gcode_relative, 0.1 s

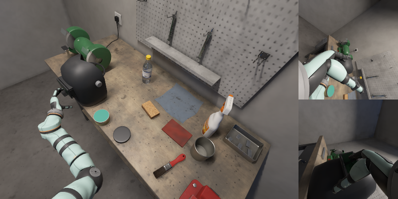R 614 -80 122, 79 -21 -57, 58 51 63, 81, tips 13 -10 103, 18 89 104, 3 89 106. L 437 -5 421, 54 -83 15, -79 -43 43, 81, tips 13 10 103, 18 -89 104, 3 -89 105. Camera 143 -479 765, 61 -5 -79, 1 -100 8

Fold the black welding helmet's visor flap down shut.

T1 G91 G1 X-13.4 Y5.1 Z7.0
